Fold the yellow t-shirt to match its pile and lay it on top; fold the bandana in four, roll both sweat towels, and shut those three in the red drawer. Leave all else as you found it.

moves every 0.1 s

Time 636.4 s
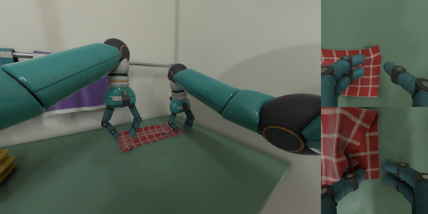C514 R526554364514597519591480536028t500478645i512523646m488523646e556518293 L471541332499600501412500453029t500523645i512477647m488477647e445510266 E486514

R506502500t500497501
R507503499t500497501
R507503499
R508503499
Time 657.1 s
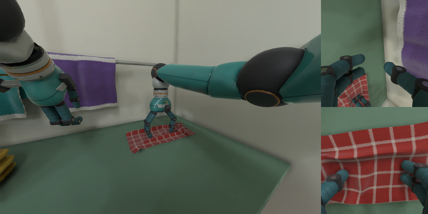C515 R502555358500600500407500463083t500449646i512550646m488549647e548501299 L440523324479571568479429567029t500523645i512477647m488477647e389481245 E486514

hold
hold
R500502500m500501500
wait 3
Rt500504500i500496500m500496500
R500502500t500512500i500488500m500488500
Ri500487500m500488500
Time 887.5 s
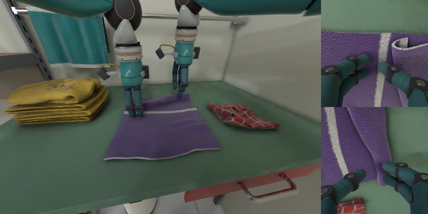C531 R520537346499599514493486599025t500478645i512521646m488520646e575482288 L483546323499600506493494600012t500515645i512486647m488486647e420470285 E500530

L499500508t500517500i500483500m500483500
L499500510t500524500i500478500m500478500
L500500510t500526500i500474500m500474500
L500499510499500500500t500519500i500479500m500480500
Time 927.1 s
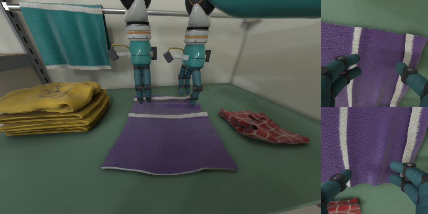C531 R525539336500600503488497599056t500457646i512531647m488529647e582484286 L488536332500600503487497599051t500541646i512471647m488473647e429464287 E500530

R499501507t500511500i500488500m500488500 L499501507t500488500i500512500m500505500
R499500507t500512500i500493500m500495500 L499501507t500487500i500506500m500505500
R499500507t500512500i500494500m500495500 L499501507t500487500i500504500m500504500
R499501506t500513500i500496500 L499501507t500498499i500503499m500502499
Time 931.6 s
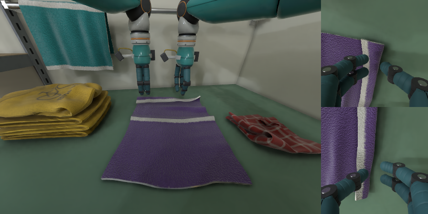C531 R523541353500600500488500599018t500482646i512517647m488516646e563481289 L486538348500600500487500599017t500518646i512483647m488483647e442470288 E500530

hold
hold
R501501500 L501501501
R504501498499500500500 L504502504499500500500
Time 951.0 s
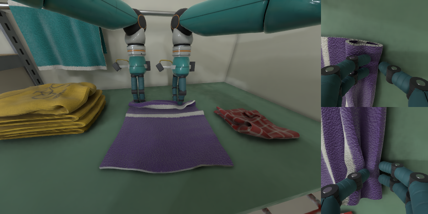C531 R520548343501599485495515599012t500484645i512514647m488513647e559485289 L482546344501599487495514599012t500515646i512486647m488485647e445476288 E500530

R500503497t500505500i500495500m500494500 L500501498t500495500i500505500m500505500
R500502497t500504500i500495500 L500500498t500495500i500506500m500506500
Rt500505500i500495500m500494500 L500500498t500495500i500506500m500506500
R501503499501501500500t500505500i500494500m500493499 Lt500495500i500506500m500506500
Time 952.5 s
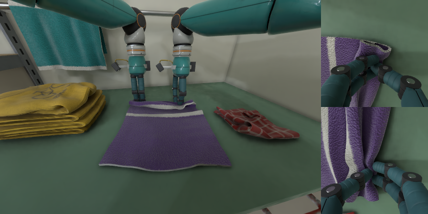C531 R520547342501599486496514599000t500488645i512505647m488503647e561486289 L482545343501599487495513599000t500503645i512499647m488498646e443475288 E500530

L500500501501500500500
L500494501502500500500
L500488500504500500500
L500486501504500500500e490486500
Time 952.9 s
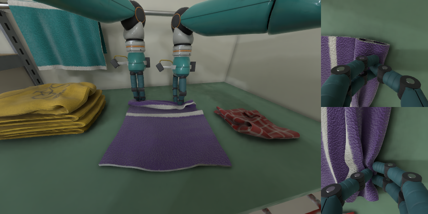C531 R520547342501599486496514599000t500488645i512505647m488503647e561486289 L482542343501600492495508600000t500502645i512499646m488499646e440473288 E500530

L500489501
L501494501501500500500
hold
hold
L499500500t500504501i500497500m500497501
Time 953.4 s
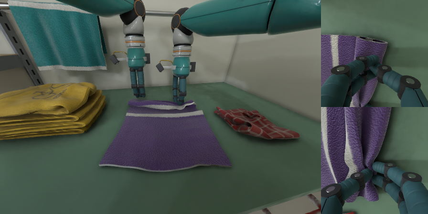C531 R520548342501599486496514599000t500488645i512505647m488503647e561486289 L482540344501600493495507600000t500502645i512499646m488499646e439470288 E500530

hold
Li500497500m500497500
hold
Lt500502500i500499500
hold
Lt500501500i500501500m500499500
L500501501t500503500i500499500m500497500
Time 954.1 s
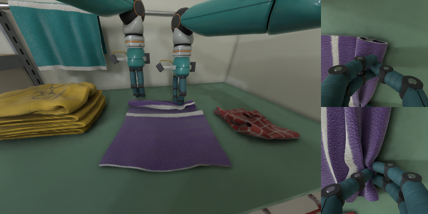C531 R520548342501599486496514599000t500488645i512505647m488503647e561486289 L482540343501600493495507600000t500503644i512497646m488497646e438470288 E500530

L500504503t500510501i500491501m500490501
L500507504499500500500t500518502i500486501m500484502
L501510502498500500500t500519501i500486500m500482501
L500511501496500500500i500487500
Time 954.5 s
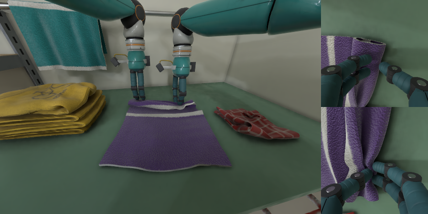C531 R520548342501599486496514599000t500488645i512505647m488503647e561486289 L482542344501600492495508600017t500519645i512486647m488484647e441472288 E500530

L500512501495500500500t500505500
L500510500496500500500
L500505500i500498500
Lm500500501
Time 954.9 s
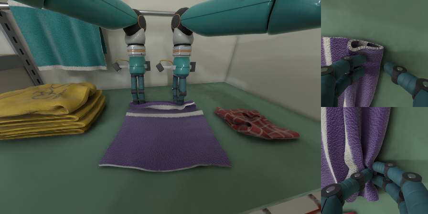C531 R520548342501599486496514599000t500488645i512505647m488503647e561486289 L482546345501599486495514599028t500524645i512479646m488478646e446476288 E500530

Lm500501500
Lt500499500i500500501
L500501500t500496501i500504501m500506500
L500501498499500500500t500496500m500505500
L500501497t500495500i500505500m500505500
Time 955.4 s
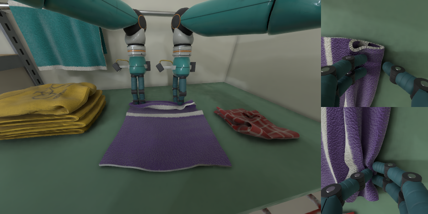C531 R520548342501599486496514599000t500488645i512505647m488503647e561486289 L482546344501599485495515599022t500521646i512481647m488481647e446476288 E500530

L500502497498500500500t500495500i500505500m500505500
L500501497t500495500i500505500m500505500
L500501497499500500500t500495500i500505500m500505500
L500501498499500500500t500495500i500504500m500505500
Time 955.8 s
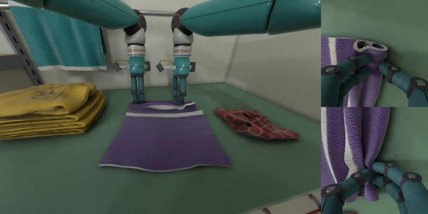C531 R520548342501599486496514599000t500488645i512505647m488503647e561486289 L482546343501599483495517599011t500515646i512487646m488487647e446476288 E500530

L500501498t500495500i500504500m500505500
L500501498t500494500i500504500m500505500
Lt500494499i500505500m500505500
Lt500493499i500505500m500506500
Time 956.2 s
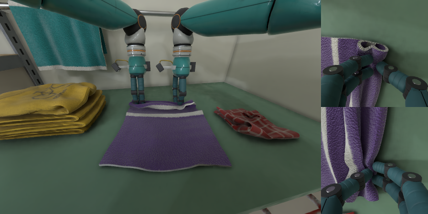C531 R520548342501599486496514599000t500488645i512505647m488503647e561486289 L482546342501598483495517598003t500511646i512490647m488492647e445476288 E500530

Lt500495499i500506499m500506499
Lt500498499i500507499m500507499
L500502501t500495498i500504499m500504499
Lt500490496i500507497m500507497
Lt500486494i500510495m500509495
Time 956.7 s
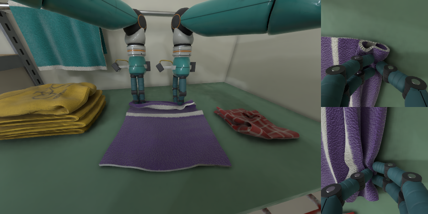C531 R520548342501599486496514599000t500488645i512505647m488503647e561486289 L482546342501598483495517598000t500510646i512492647m488494647e445476288 E500530

Lt500485493m500510495
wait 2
R501500499506500500500 L500499500506500500500
R501498497512500500500 L500496500513500500500
R501497495514500501500 L500493499516500500500i500510496
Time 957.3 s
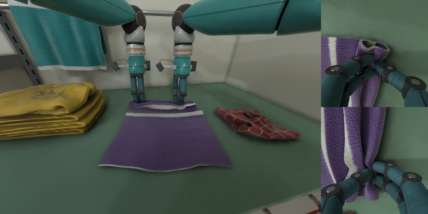C531 R520547342501600494495506600000t500488645i512505647m488503647e568487288 L482545342500600492495508600000t500510646i512492647m488494647e438473288 E500530

R501496495513500501500 L500493498515500500500e472482498
R501496495513500501500 L501493497514500500500
R501496495514500501500e525500495 L501494497515500500500
R501495494515500501500 L500495495515500500500
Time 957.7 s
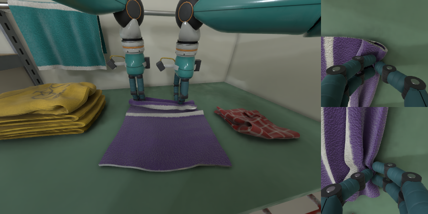C531 R520545340499599515495485599000t500489645i512505647m488503647e580488286 L482542341499599515496485599000t500509646i512494646m488494647e427466287 E500530

R500495493515500501500 L500495494514500500500
R500497492514500500500 L500496493514500501500
R501498493514501500500 L501497493515500501500
R500499492514500501500 L501499491514500500500
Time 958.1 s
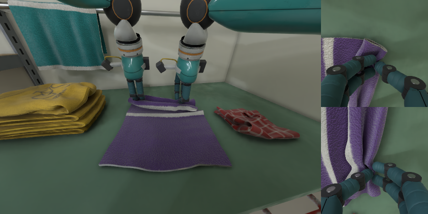C531 R520542338499593537496463593000t500489645i512505647m488503647e588490284 L482540339498593537496463593000t500509646i512494646m488495647e421462285 E500530

R500500491514500501500 L501500490514500500500
R500501490513500501500 L500502490513500500500
R500503490511500501500 L500503490511500500500
R500503493507500500500 L500503494506500500500
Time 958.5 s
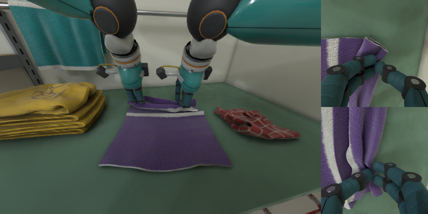C531 R520543334497584554496446584000t500489645i512505647m488503647e593493281 L482540335498584554496446584000t500509646i512495646m488495647e418462284 E500530

hold
L500501500
hold
R500501500
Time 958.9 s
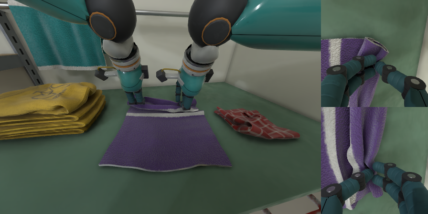C531 R521543333498583556496444583000t500489645i512505647m488503647e593494280 L482541334498583556496444583000t500509646i512495646m488495647e418463284 E500530

hold
hold
R500501500
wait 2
R500499497505500501500 L500499497505500501500
R501498494510500501500 L500498494510499501500
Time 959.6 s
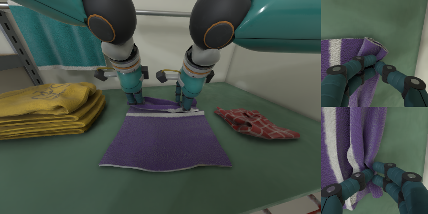C531 R521543333497580560497440580000t500489645i512505647m488503647e594494280 L482540334497580560497440580000t500509646i512495646m488495647e418463284 E500530

R501498493511500500500 L501498492512500500500
R500498494510500500500 L501498493511500500500e501503501
R499499496507500501500 L500499496e502500501
R500500499 L500500499502500500500
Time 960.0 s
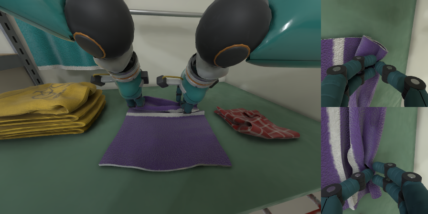C531 R521542331497572570497430572000t500489645i512505647m488503647e596497278 L483539332497572569497431572000t500509646i512495646m488495647e418464284 E500530

hold
hold
hold
B499500500
B492500500
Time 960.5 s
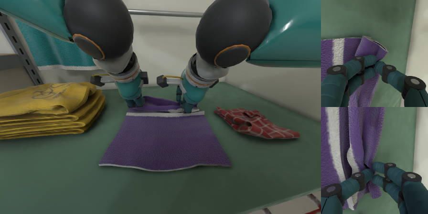C531 R521542331497572569497430572000t500489645i512505647m488503647e596497278 L483539332497572569497431572000t500509646i512495646m488495647e418464284 E500530

B482499500
R500499497 B478499500
B484500500
hold
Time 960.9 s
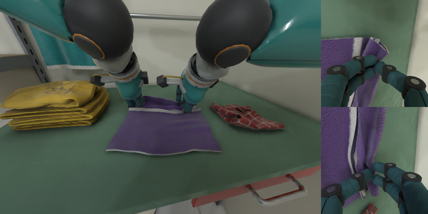C530 R521541331497571570497430571000t500489645i512505647m488503647e596497280 L483538332497572570497430572000t500509646i512495646m488495647e418464286 E500530

hold
hold
hold
hold
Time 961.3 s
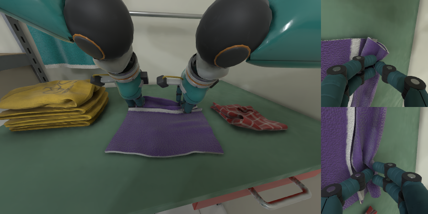C531 R521541331497572570497430572000t500489645i512505647m488503647e596497278 L483539332497572569497431572000t500509646i512495646m488495647e418464284 E500530

hold
hold
hold
hold
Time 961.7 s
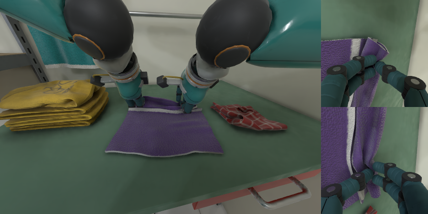C531 R521542331497572569497430572000t500489645i512505647m488503647e596497278 L483539332497572569497431572000t500509646i512495646m488495647e418464284 E500530

R500501497495500500500 L500501497495500500500
R500503495490500499500 L500503495491500500500
R500504495488500499500 L500504496489500500500
R500505495488500499500 L500505496488500500500
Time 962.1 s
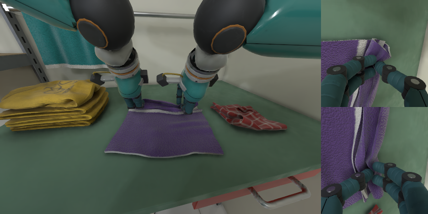C531 R521543329498581559497441581000t500489645i512505647m488503647e595496279 L483541330497581559497441581000t500509646i512495646m488495647e418463284 E500530

R501505495488500500500 L501504495487500499500
R500505495488500500500 L501504496488500499500
R500503497492500500500 L500503498492500500500
hold
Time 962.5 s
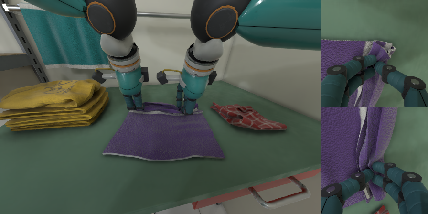C531 R521545327497588547497453588000t500489645i512505647m488503647e594495280 L483543328498588547496453588000t500509646i512495646m488495647e418462284 E500530

hold
hold
R501496503502500499500 L500494502503500500500
R501491506504500499500 L500489506505500500500
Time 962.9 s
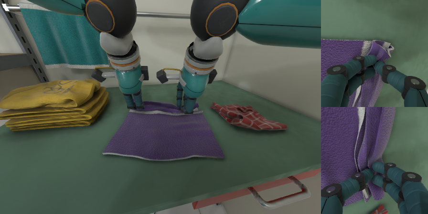C531 R521543328498587549496451587000t500489645i512505647m488503647e594494280 L483541329498587549496451587000t500509646i512495646m488495647e418461284 E500530

R500489508506500500500 L500487509506500500500
R500488510507500501500 L499489509506500500500
R500489511507500500500 L499490510507500500500
R499491512507500500500 L500492511507500500500
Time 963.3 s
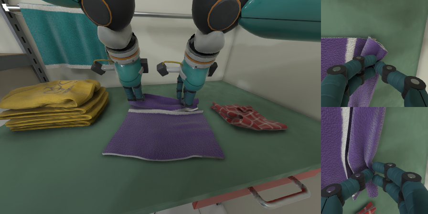C531 R521538332498582557496443582000t500489645i512505647m488503647e594493280 L483536333498582557496443582000t500509646i512495646m488495647e417459283 E500530

R499492512507500500500 L500493511507500500500
R499493512507500501500e500496501 L499494511507500500500
R499494513508500501500 L499496512507500501500
R500496514508500500500 L499498513508500501500
